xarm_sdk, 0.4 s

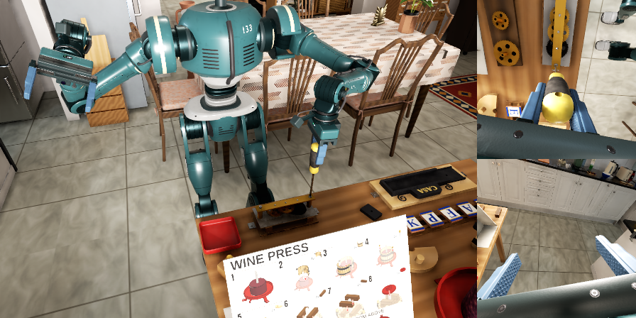R 402 -468 474, 90 -17 -41, 3 -90 43, 110. L 489 160 239, 0 -1 -100, -99 15 0, 32. Base. Camera 1154 -261 816, -76 21 -61, 28 96 -1
right.set_servo_cartesian([401.9, -468.2, 474.1, 133.5, -53.3, 41.9])
right.set_gripper_position(850)
left.set_servo_cartesian([489.0, 160.4, 238.9, -179.7, -0.8, -98.7])
left.set_gripper_position(251)
base.move(0.0, 0.0, 0.0)

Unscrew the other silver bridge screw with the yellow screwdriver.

right.set_servo_cartesian([402.3, -468.1, 473.8, 133.6, -53.3, 41.9])
left.set_servo_cartesian([489.4, 160.6, 246.4, -180.1, -1.0, -129.6])
left.set_gripper_position(0)
base.move(-0.1, 0.2, 0.0)
